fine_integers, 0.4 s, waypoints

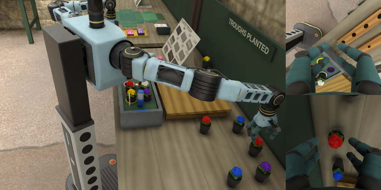R 483 -611 122, 12 -6 -99, -87 48 -13, 62, tips 19 -39 131, 19 39 131, -19 39 131, -19 -39 131. L 334 377 251, 0 0 -100, 93 37 0, 16, tips 18 16 131, 19 -16 131, -19 -16 131, -19 16 131. Base. Camera -383 -895 862, 49 64 -59, 80 -59 2
48275,-61133,12172,-15546,26393,-1695,6225,1879,-3919,13088,1857,3926,13138,-1857,3897,13115,-1857,-3910,13127,33412,37679,25085,17669,25974,-16,1624,1846,1620,13067,1857,-1624,13147,-1857,-1628,13117,-1857,1606,13115,0,0,0

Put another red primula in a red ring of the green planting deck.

48330,-61297,11329,-15561,26423,-1780,5990,1879,-3679,13088,1857,3670,13140,-1857,3649,13118,-1857,-3668,13128,33397,37705,25077,17669,25975,-22,1642,1845,1626,13065,1857,-1614,13152,-1857,-1639,13112,-1857,1663,13117,1,1,2
